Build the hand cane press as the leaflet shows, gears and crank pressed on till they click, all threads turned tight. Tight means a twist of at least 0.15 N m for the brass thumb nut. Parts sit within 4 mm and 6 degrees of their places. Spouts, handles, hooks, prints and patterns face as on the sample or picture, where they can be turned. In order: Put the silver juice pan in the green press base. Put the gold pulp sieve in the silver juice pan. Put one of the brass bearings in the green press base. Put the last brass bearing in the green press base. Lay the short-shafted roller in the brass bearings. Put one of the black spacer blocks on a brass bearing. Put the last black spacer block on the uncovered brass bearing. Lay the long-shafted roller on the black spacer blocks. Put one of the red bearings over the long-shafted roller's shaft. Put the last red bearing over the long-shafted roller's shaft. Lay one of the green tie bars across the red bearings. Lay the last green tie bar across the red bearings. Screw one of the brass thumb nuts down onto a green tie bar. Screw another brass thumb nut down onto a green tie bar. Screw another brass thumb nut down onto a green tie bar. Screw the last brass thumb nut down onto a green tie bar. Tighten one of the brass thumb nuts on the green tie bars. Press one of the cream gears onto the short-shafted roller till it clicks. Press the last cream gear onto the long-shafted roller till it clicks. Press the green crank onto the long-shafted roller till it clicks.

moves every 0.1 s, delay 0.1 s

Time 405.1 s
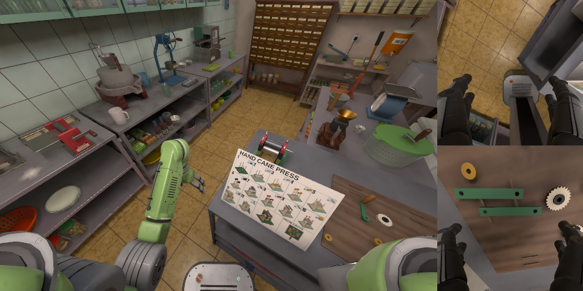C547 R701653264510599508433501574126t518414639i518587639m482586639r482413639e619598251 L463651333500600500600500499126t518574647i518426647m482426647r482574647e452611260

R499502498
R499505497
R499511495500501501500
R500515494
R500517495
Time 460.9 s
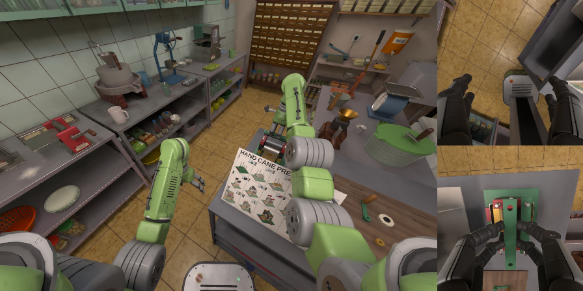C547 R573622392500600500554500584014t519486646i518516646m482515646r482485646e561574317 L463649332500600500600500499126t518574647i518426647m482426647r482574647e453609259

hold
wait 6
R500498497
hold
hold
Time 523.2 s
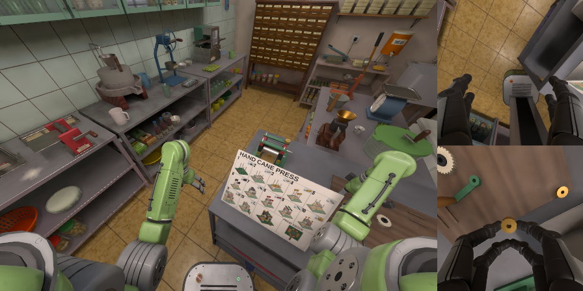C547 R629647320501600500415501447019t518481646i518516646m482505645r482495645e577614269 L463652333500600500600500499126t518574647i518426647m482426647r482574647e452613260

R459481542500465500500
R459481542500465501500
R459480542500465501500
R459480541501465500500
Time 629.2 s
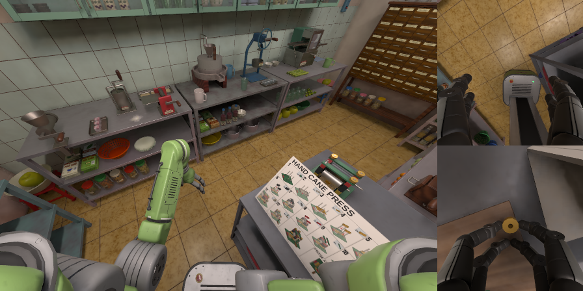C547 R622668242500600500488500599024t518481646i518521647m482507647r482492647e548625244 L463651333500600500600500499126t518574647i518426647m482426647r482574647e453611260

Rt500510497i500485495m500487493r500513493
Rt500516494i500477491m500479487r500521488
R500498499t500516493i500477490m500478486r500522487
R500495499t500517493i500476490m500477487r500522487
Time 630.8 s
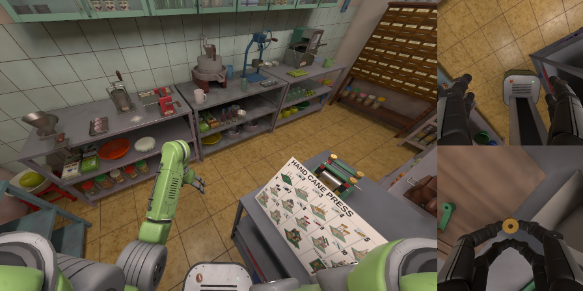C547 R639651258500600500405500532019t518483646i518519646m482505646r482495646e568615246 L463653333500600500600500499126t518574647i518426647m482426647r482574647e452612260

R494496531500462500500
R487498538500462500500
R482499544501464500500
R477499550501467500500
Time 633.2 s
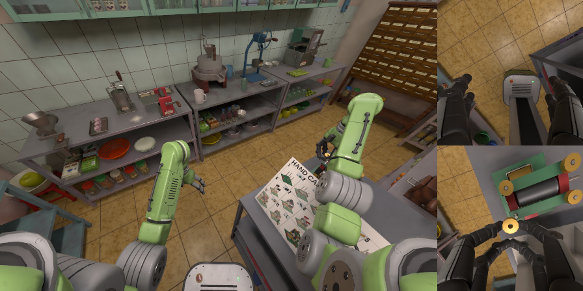C547 R619624358500600500523500403019t518483646i518519646m482505646r482495646e581589296 L463653332500600500600500499126t518574647i518426647m482426647r482574647e452612259

hold
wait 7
R498498498
hold
hold
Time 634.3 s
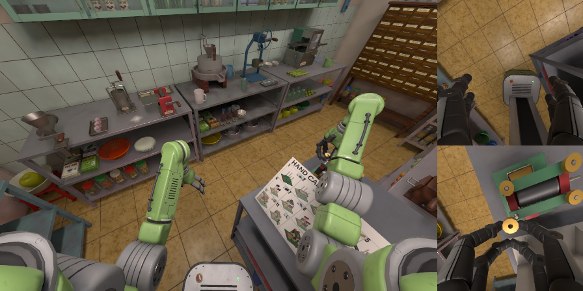C547 R619624358500600500523500403019t518483646i518519646m482505646r482495646e581589296 L463653332500600500600500499126t518574647i518426647m482426647r482574647e452612259

hold
R501500497499500499500
R502501494499499499500
R503503492
R503505491500499499500
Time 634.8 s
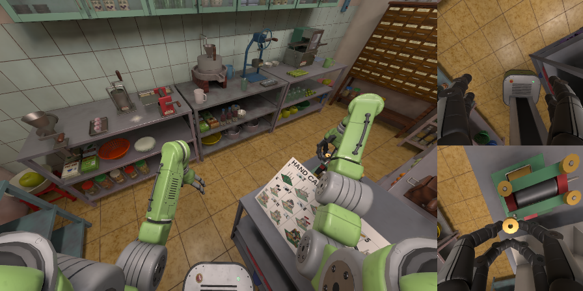C547 R619624357501600499524499403019t518483646i518519646m482505646r482495646e581590295 L463653332500600500600500499126t518574647i518426647m482426647r482574647e452612259

R502505494
R500505497
R499504499e500500501
R499504499e500499501
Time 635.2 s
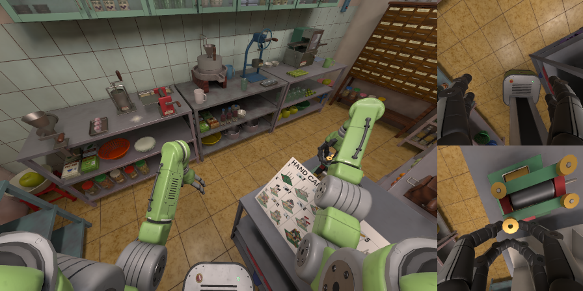C547 R621627355502600499525499403019t518483646i518519646m482505646r482495646e581592294 L463653332500600500600500499126t518574647i518426647m482426647r482574647e452612259

R499504499e500502501
R499506499e500505502
R499506499
R499505498500500500500
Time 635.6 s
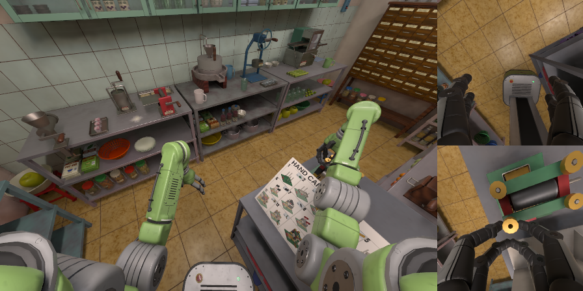C547 R621630355502600499525499403019t518483646i518519646m482505646r482495646e581593294 L463653332500600500600500499126t518574647i518426647m482426647r482574647e452613259

R499502499
R499500499
hold
hold
R498499500500510500500t500520491i500472487m500473484r500527484
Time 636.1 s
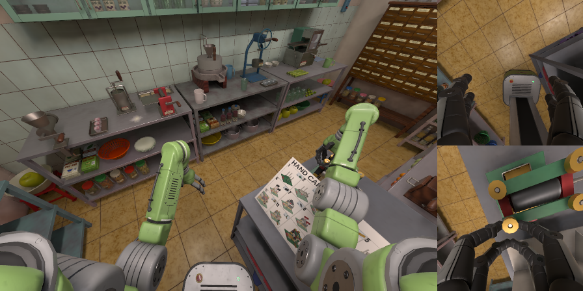C547 R621631355501600499525499403019t518483646i518518646m482505646r482495646e581595294 L463653332500600500600500499126t518574647i518426647m482426647r482574647e452612259

R498499502500523500500t500530483i500459475m500462470r500538471
R499499504501536499500t500532481i500457472m500459467r500541467
R500499506501547499500t500532481i500456472
R502499506501554499500m500459467
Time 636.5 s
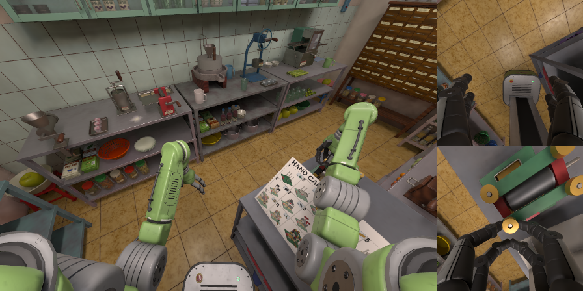C547 R621632356502600499494499400018t518484646i518518646m482504645r482495645e581593294 L463653332500600500600500499126t518574647i518426647m482426647r482574647e452612259

R504498506501557499500
R505498505501559499500
R506498503501559499500e505488504
R507498501502559499500e505494504
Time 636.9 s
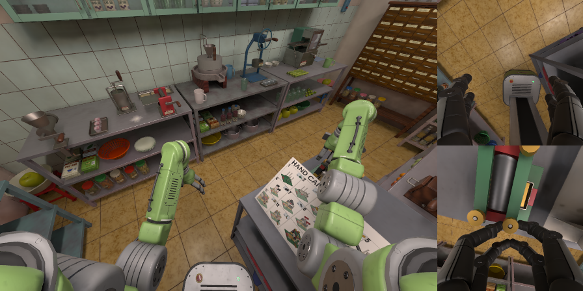C547 R623632359502600499423500436018t518484646i518518646m482504645r482495645e582586296 L463653332500600500600500499126t518574647i518426647m482426647r482574647e452612259

R508498500502559499500e506498503
R508498497501559499500e506499502
R507498495501559499500e505499501
R507498494501559499500e504500499
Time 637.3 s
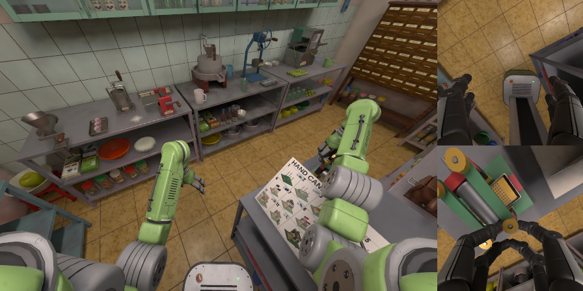C547 R626631360501600499402501518018t518484646i518518646m482504645r482495645e584584297 L463653332500600500600500499126t518574647i518426647m482426647r482574647e452612259

R505498492501558499500e503501498
R504499490501558499500e502501497
R503499490501559500500e501501496
R500498489501559500500e500502495
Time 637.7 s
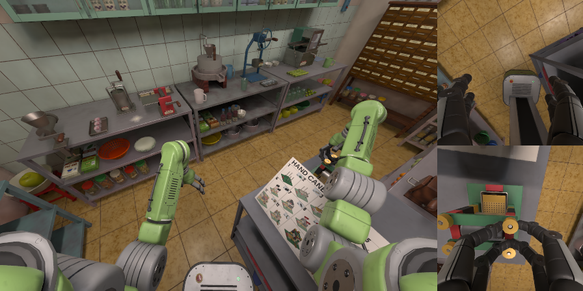C547 R629632358502600499451501587018t518484646i518518646m482505646r482496645e585585295 L463653332500600500600500499126t518574647i518426647m482426647r482574647e452612259

R498498489500558499500e498502495
R496499490500558500500e497501495
R494499490501559500500e496502494
R493499491501559499500e495504494
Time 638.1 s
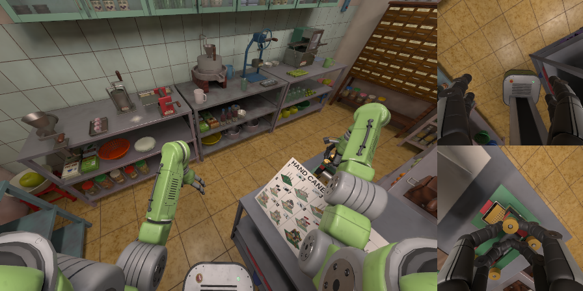C547 R629632354502600499535500594018t518484645i518518646m482505646r482496645e584586293 L463653332500600500600500499126t518574647i518426647m482426647r482574647e452613259

R491498493501558499500e495501495 Le500501501
R490498495501558500500e495499496 Le500502501
R490499496501558500500e495501498
R489499498501559500500e495502500
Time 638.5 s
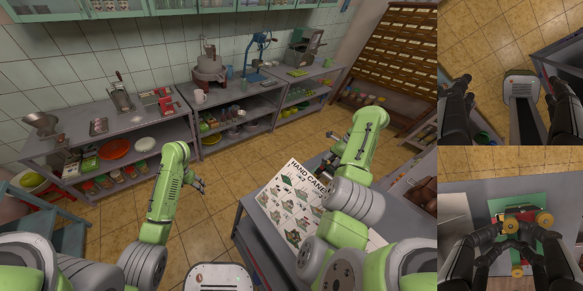C547 R626632351502600499594499533018t518484645i518518646m482505646r482496645e582587290 L463653332500600500600500499126t518574647i518426647m482426647r482574647e452613259

R490499500501558500500e496499501 Le500501501
R491499502501555500500i499456471m500458466e496499502
R492499503501551499500
R494499503500541500500e498498503
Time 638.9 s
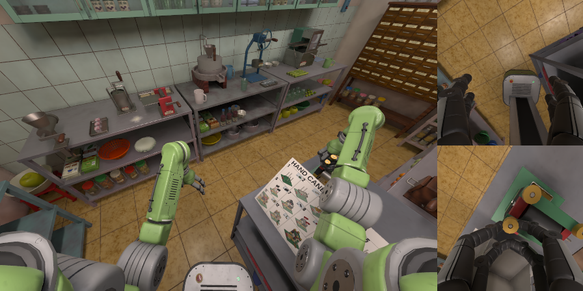C547 R623632352501600499587498451018t518484645i518518646m482505646r482496645e580588290 L463653332500600500600500499126t518574647i518426647m482426647r482574647e452614259

R495498502500530500500e500500503
R497498500500516500500e500500502
hold
hold
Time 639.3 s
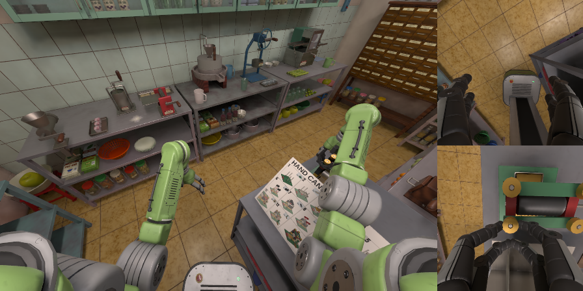C547 R621632353501600499557498418018t518484645i518518646m482505646r482496645e579586290 L463653332500600500600500499126t518574647i518426647m482426647r482574647e452613259

Rt500525488i499465481m500466477r500532478
R499499498501499500500t500509497i500487496m500487494r500512494
R499499498501497500500t500499500i500500501m500500501r500500499
R499499498501495501500t500499500i500501500m500501500r500500499
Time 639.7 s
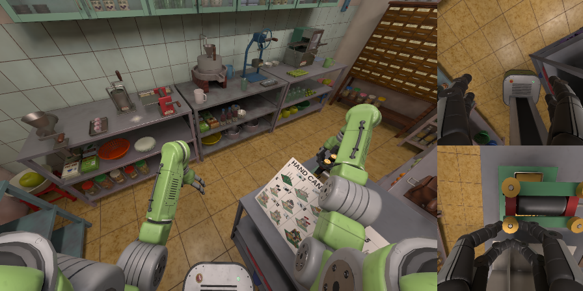C547 R621632353501600499556499417020t518483646i518519646m482505646r482495646e579586290 L463653332500600500600500499126t518574647i518426647m482426647r482574647e452613259

R501499497500487501500t500499499i500501499m500502499r500500499
R502499497500478501500t500499499i500502499m500502499r500499499
R505498499500466500500t500495500i500505500m500506500r500494500
R507497502500456500500t500490500i500510500m500515500r500484501
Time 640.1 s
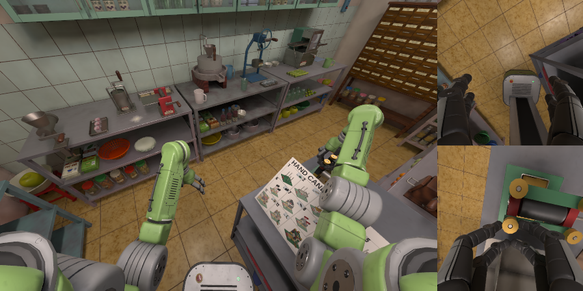C547 R622632353500600500575500434025t518480645i518521646m482508646r482493645e580587290 L463653332500600500600500499126t518574647i518426647m482426647r482574647e452613260

R507497505500449500500t500492501m500516500r500484501
R505497506500446500500t500497501i500503500r500488501
R503497505500445500500t500502500i500498500e504501507
R500498503500444500500t500503500i500496500e502499504
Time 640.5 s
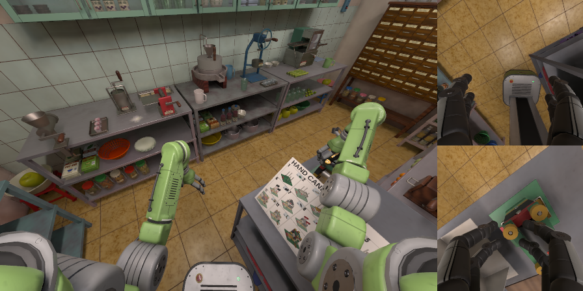C547 R625631355500600499600500504041t518472647i518529646m482524646r482477646e583589293 L463653332500600500600500499126t518574647i518426647m482426647r482574647e452613260

R499498500500444500500e500499502
R498499499500444500500e500501501
R499499499500444500500e500501501
R499499499500444500500e500500501
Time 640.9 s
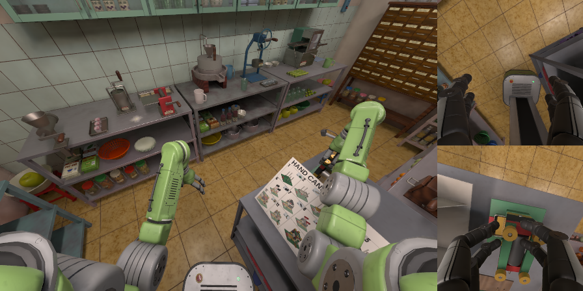C547 R625631356500600500564500577035t518475646i518525646m482525646r482475646e583589294 L463653332500600500600500499126t518574647i518426647m482426647r482574647e452613260

R499499499500444501500e500499501
R499499499500444501500e501500501
R499499499500445500500e500500501
R499499498500445500500e500500500
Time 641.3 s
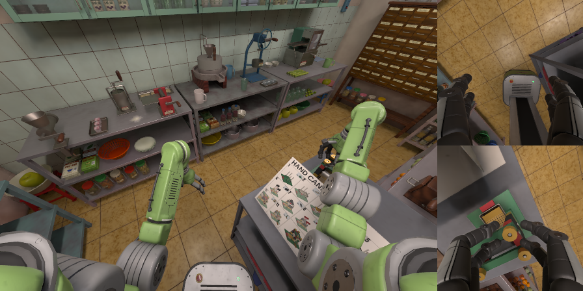C547 R625631356500600500496500600035t518475646i518525646m482525646r482475646e584589294 L463653332500600500600500499126t518574647i518426647m482426647r482574647e452613260

R499499498500444500500e500499501
R499499499500444500500e500499501
R499499499500444500500e500500501
R499499499500444500500e500501501
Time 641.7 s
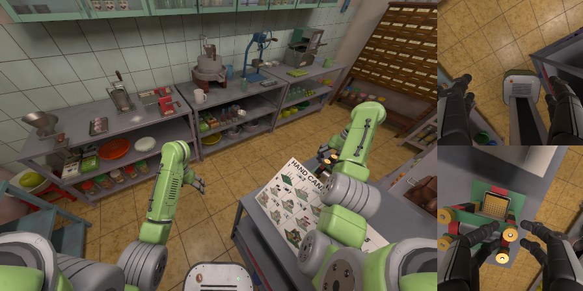C547 R625631356500600500417500556035t518475646i518525646m482525646r482475646e584589294 L463653332500600500600500499126t518574647i518426647m482426647r482574647e452613260

R499498499500444500500e500500501
R498498499500444500500e500500501
R498499499500444500500e499500501
R499499499500444500500e499500500
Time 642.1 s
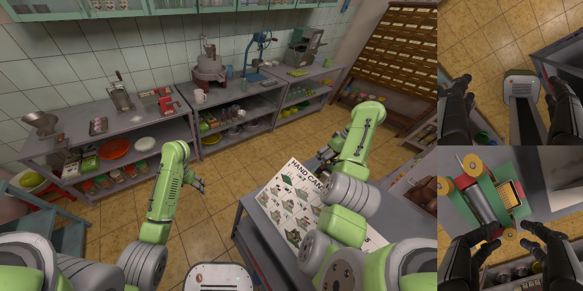C547 R625631356500600500401500487035t518475646i518525646m482525646r482475646e584588294 L463653332500600500600500499126t518574647i518426647m482426647r482574647e452613260

R498499499500444500500e499500500
R497499500500445500500e499500500
R494499500500444500500
R491499499501444500500
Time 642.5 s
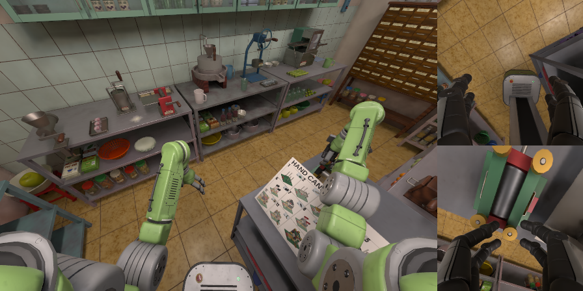C547 R625631356500600499452499412035t518475646i518525646m482525646r482475646e583589294 L463653332500600500600500499126t518574647i518426647m482426647r482574647e452613260

R490499496500447500500
R491498494500452500500
R494499494500461500500
R498499495500472500500
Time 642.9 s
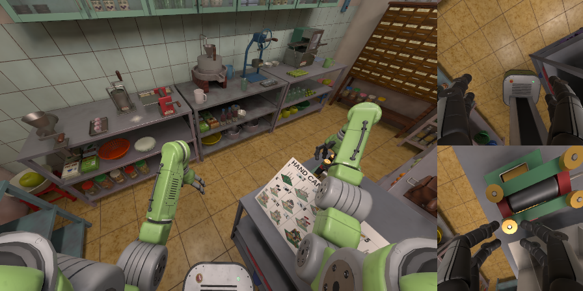C547 R621631355500600500525500403035t518475646i518525646m482525646r482475646e582593294 L463653332500600500600500499126t518574647i518426647m482426647r482574647e452613260

R499499496500485500500
hold
hold
hold
